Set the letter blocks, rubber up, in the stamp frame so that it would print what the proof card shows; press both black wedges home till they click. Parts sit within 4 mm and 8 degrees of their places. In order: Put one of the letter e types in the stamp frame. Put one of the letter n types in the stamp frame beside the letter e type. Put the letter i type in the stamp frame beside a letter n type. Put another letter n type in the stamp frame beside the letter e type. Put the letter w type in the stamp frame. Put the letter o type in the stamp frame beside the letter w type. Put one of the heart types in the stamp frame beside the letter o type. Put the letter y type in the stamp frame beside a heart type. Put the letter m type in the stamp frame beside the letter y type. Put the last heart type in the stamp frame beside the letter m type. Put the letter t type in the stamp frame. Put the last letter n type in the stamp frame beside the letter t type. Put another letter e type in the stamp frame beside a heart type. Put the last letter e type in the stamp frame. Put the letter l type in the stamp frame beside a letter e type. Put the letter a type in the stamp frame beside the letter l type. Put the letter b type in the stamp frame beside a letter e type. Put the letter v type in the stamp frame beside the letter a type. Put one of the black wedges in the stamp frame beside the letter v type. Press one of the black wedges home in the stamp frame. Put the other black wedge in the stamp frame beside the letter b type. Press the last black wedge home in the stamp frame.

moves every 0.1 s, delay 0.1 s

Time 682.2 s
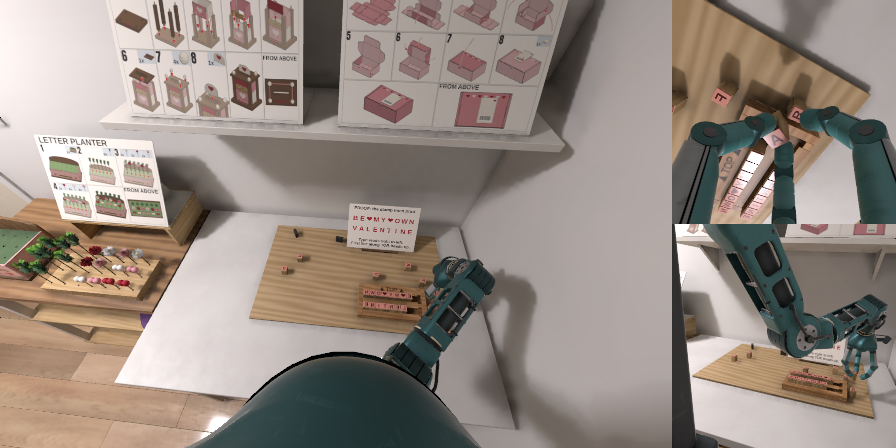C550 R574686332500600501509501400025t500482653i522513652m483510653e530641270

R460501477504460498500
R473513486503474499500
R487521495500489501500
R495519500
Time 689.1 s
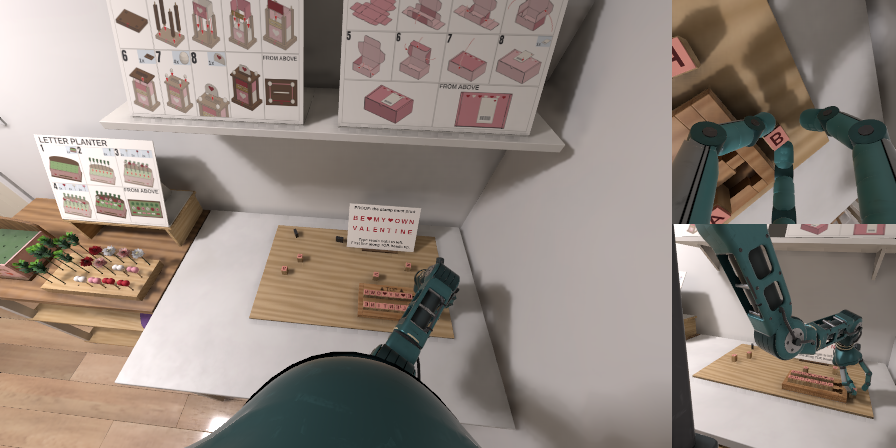C550 R582701332540591486539469413025t500482653i522513652m483510653e525642272

R500492500
R500482501500499501500
R502470503499494505500
R504462507498487510500
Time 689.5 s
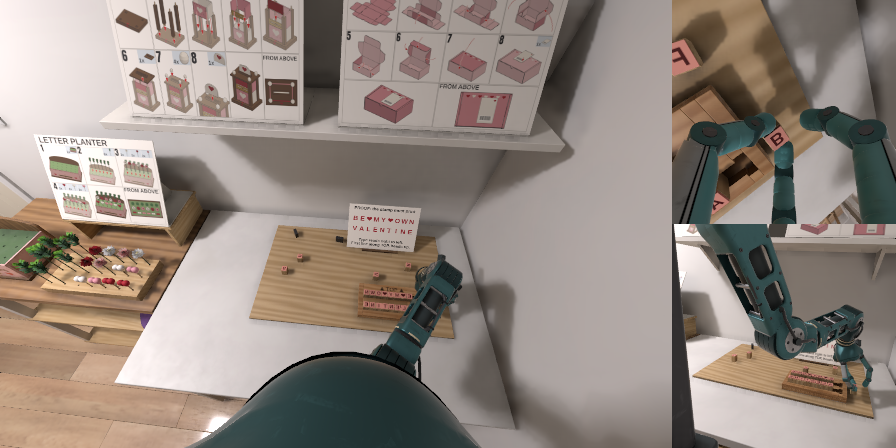C550 R582694332537592487543470415025t500482653i522513652m483510653e527641274

R505469511495473513500
R506481515494460513500
R506492516495454509500
R506498516497452505500
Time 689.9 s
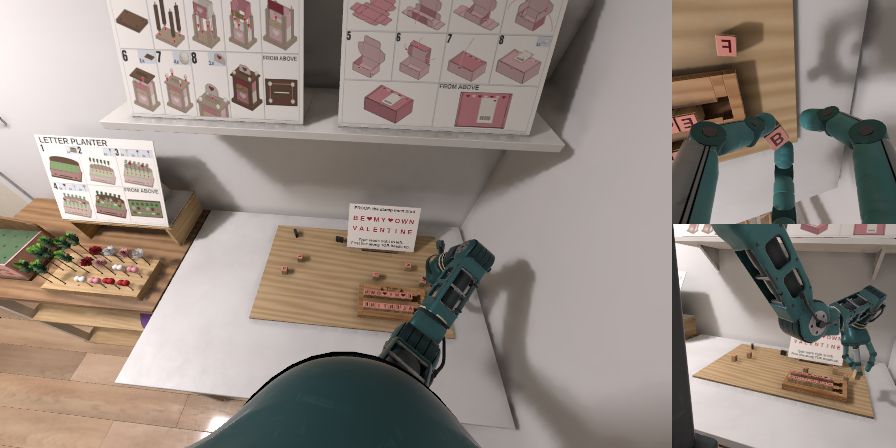C550 R584685339526596499588476459025t500482653i522513652m483510653e539631283

R504503515497452501500
R503504514498452497500
R502505513498452495500
R502505511497452495500
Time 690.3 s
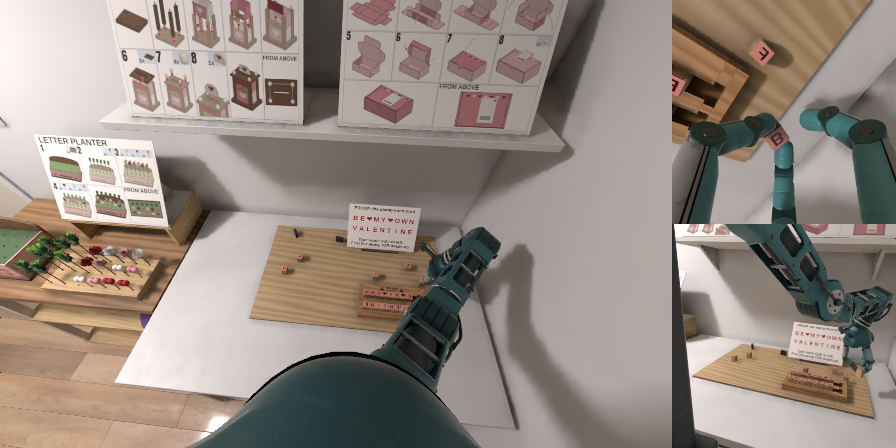C550 R586686345526596512594472519025t500482653i522513652m483510653e544622291

R500504509496452495500
R498503507496451495500
R496501504495451497500
R494499501494452498500
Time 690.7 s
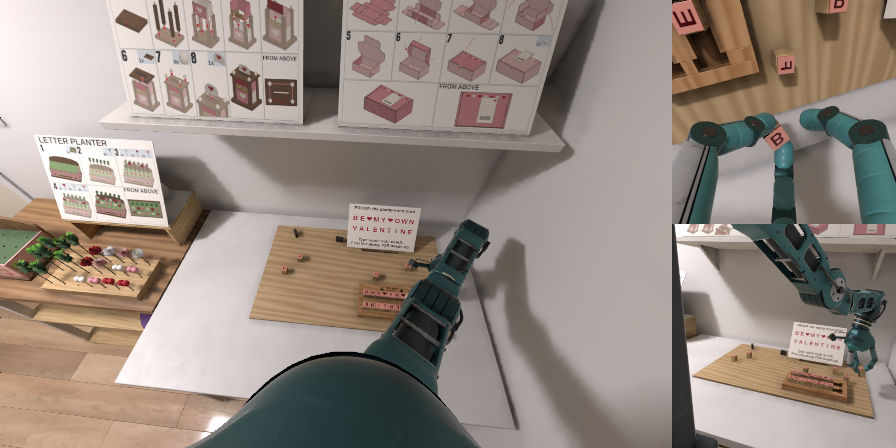C550 R585688348517596524548471583025t500482653i522513652m483510653e544617297

R490498497494452501500
R487498494494453504500
R485497492495454508500
R482497489498455513500
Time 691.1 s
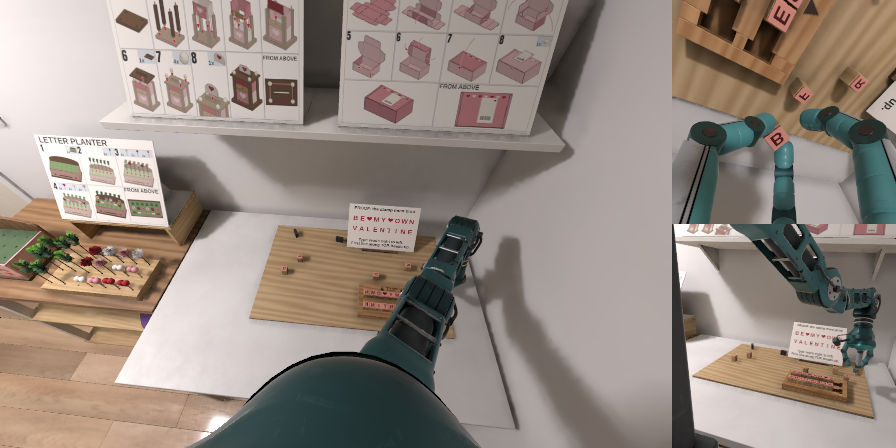C550 R580687345496598522492478597025t500482653i522513652m483510653e542618297

R476498483503463520500
R472502478506473524500
R476511483505486518500
R485519492501497508500
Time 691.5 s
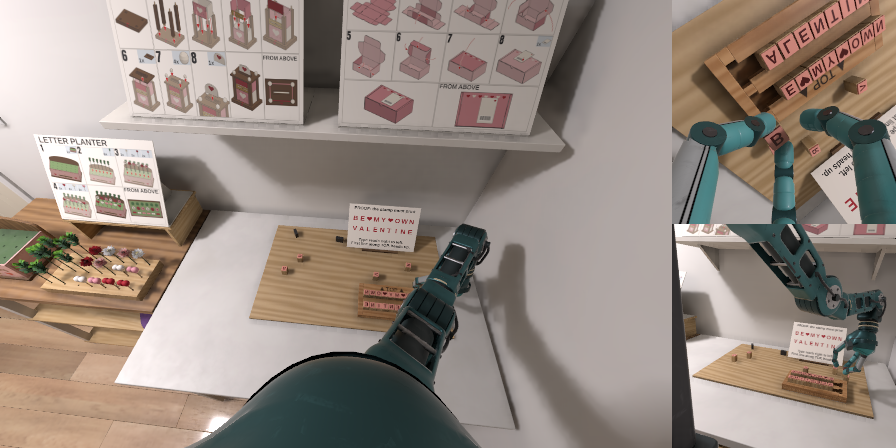C550 R568688338461590519462465586025t500482653i522513652m483510653e542623292

R492518498499502502500
R496512500
R498506500
hold
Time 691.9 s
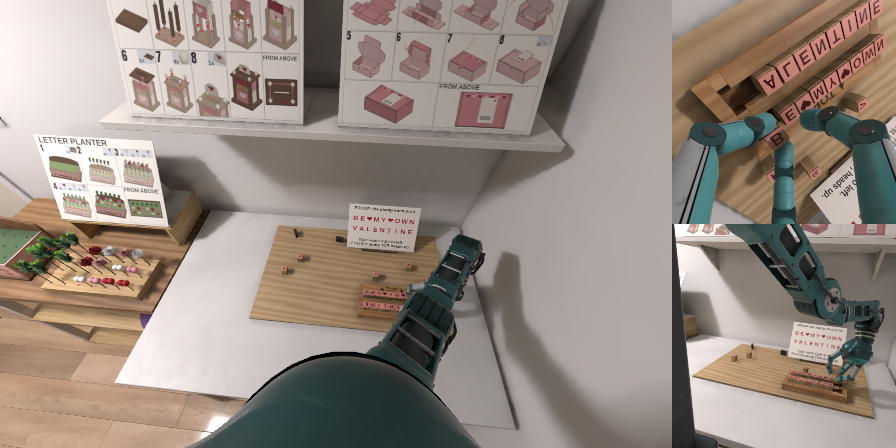C550 R566694337459589519464465587025t500482653i522513652m483510653e542623291

hold
hold
R500502500501500497500
R499503500503500495500
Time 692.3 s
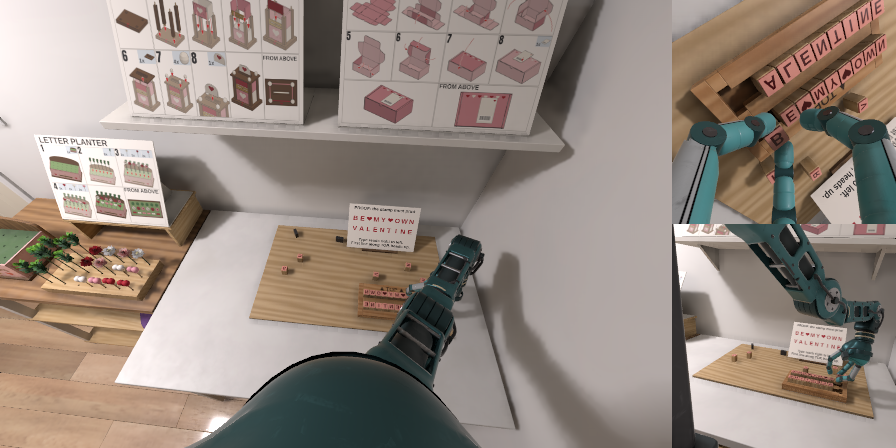C550 R566694337461590520463465586025t500482653i522513652m483510653e541624291

R498504499
R499503499
R500502499499500500500
R500502500497500500500
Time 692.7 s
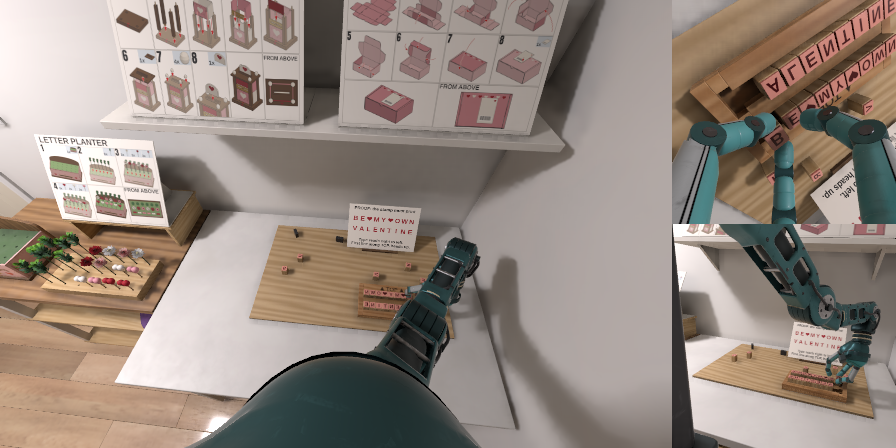C550 R566696337463591520463466586025t500482653i522513652m483510653e539627289

R500503502495500500500
R499504503493500501500
R499504503493500501500
R498504503495500500500
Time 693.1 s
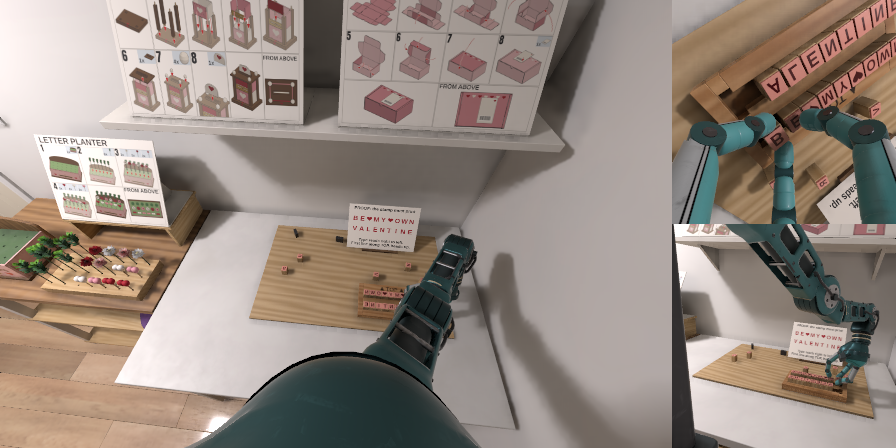C550 R565697338462592512463473589025t500482653i522513652m483510653e542618296

R498503501497500500500
hold
hold
Rt500497500m498501500
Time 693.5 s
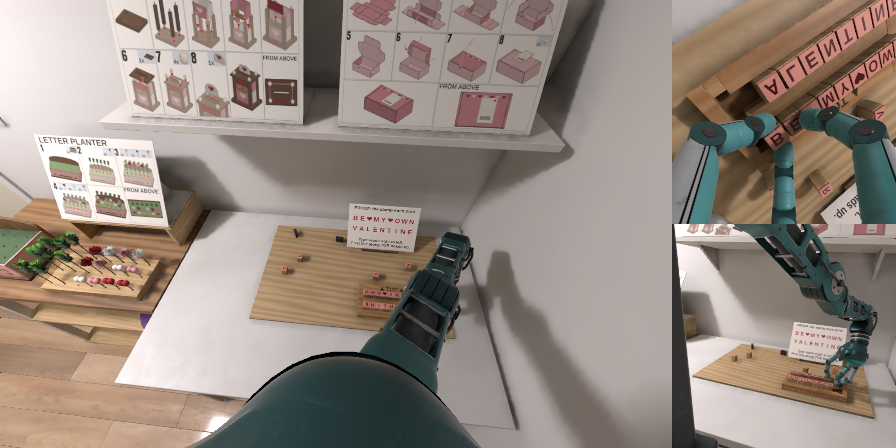C550 R565698338462592510463475589025t500482653i522513652m483510653e544614299

Rt500496499m497502500
hold
Rt500496499m497502499
Rt500497501m498501500
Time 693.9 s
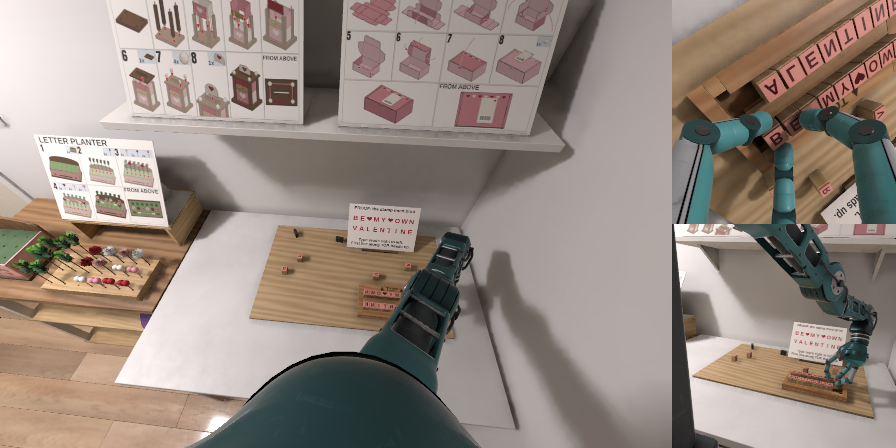C550 R565698338462592510463475589030t500478652i522513652m480511653e544614299

Rt500498501
hold
Rm501500500
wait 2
R500494501
R499488501500498500500
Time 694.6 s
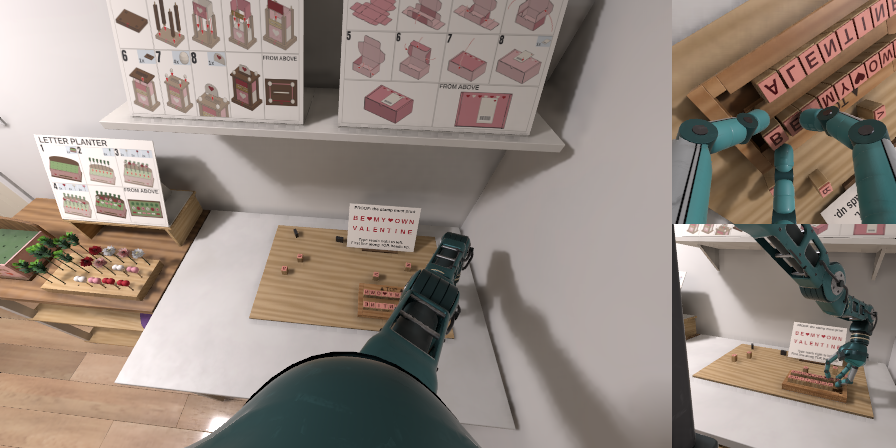C550 R565696338462592510463475589032t500476653i522513652m480512653e543615299

R492484506500489498500
R483483513501478496500
R475487520502467495500
R470491524503459495500
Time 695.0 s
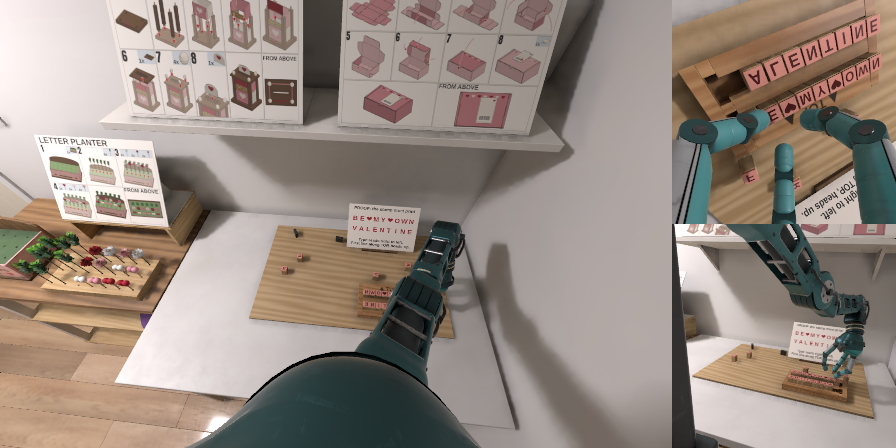C550 R559690343465594501437476574032t500476653i522513652m480512653e535621299

R468494526503456495500
R468497524502457494500
R469499523501457494500
R469500523500457494500
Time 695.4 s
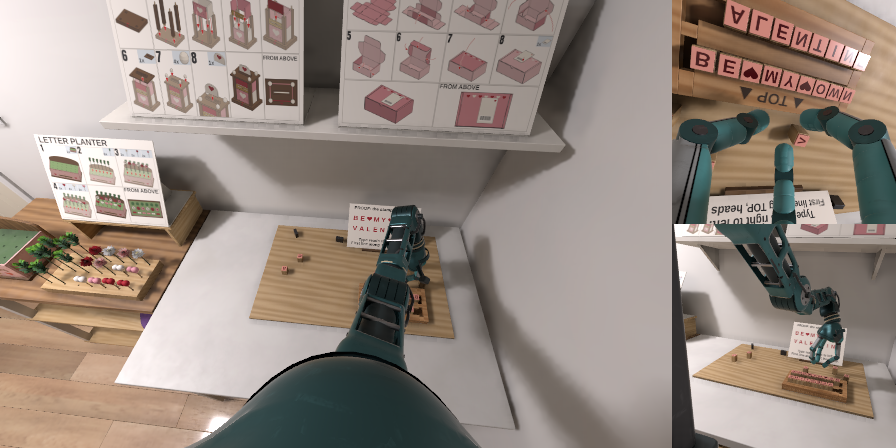C550 R544689354481597482402482511032t500476653i522513652m480512653e521623303

R471502521499460494500
R475505517499466495500
R485508510500480497500
R495509503
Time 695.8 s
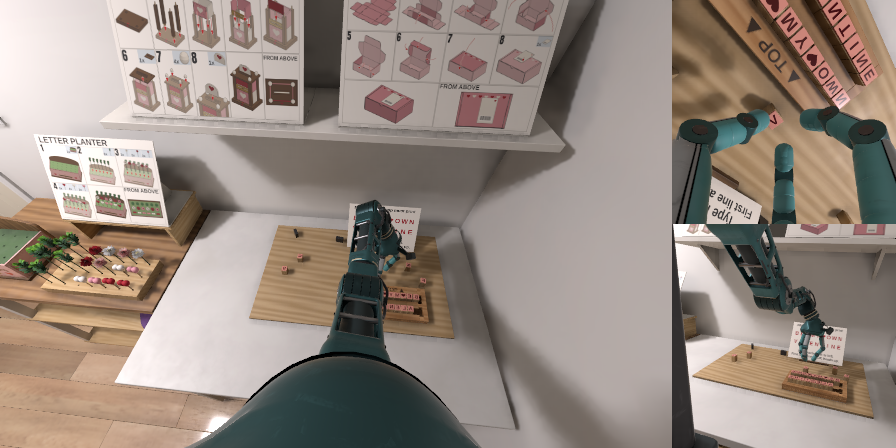C550 R536691360495597476405488472032t500476653i522513652m480512653e512624304

hold
hold
hold
hold
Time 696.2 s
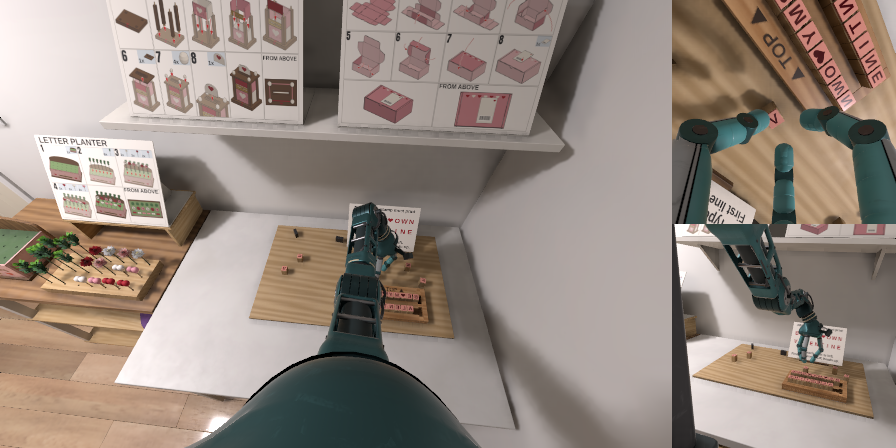C550 R536692360495597476405488471032t500476653i522513652m480512653e511624304

R500508498500499500500t500499500m498501500
R500516496
R500518496
R499516498
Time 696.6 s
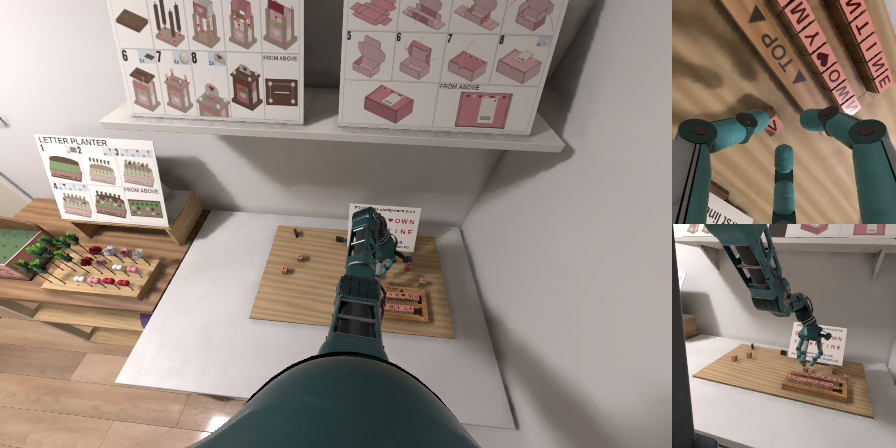C550 R536697359495597476405488470034t500475653i522513652m478513653e512625304

R499512499
R500507500
R500503500
hold
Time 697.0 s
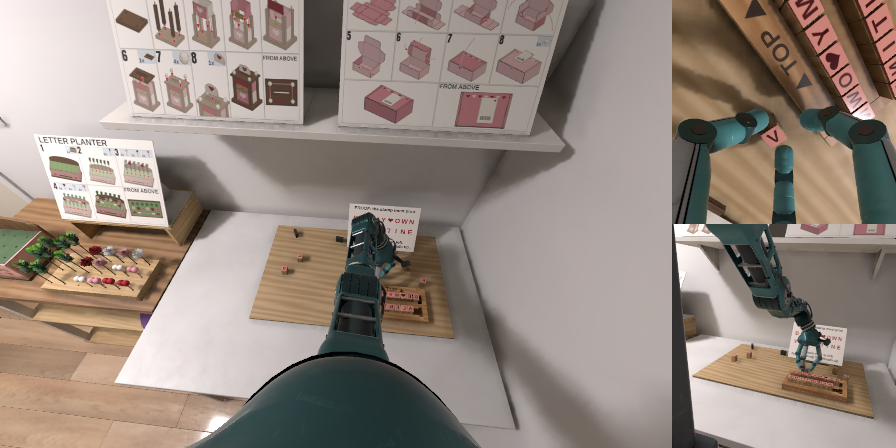C550 R536701359495597476405488470034t500475653i522513652m478513653e512624305

hold
hold
Rt500505500m503498500
hold
Rt500505500m503498500
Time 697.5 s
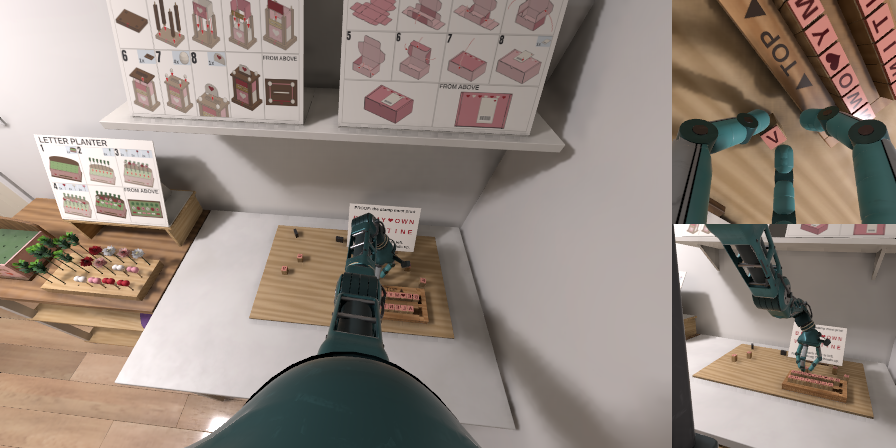C550 R536701359495597476405488470029t500479653i522513652m480511653e512624304

Rt500504500m504498500
Rm504498500
hold
Rt500502499m505497499
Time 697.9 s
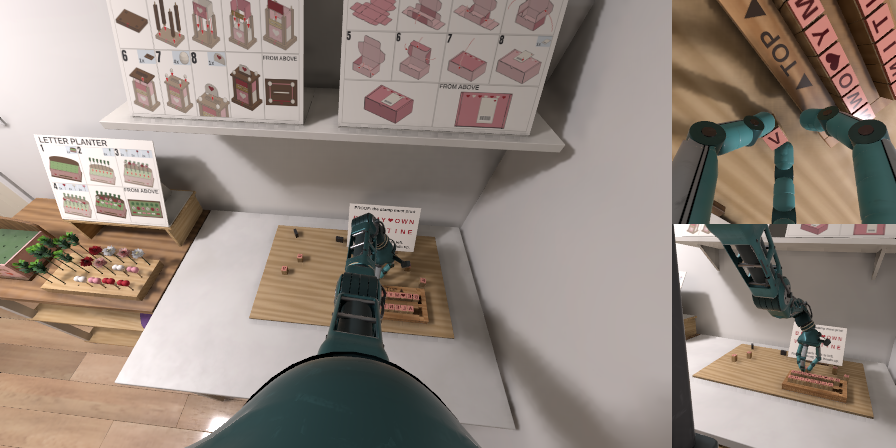C550 R536701359495597476405488470026t500481653i522513652m482510653e512624304

Rt500503499m506497498
Rt500504498m507496497
Rt500505498
Rt500505497
